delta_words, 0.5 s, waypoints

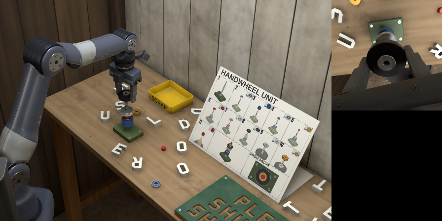R -139 1155 1572, 0 100 0, 77 0 -63, 57. Base. Camera 2153, 0 61 79, 100 0 0

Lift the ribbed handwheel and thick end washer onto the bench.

R up 19 tipaway 0 close 10 B500500500
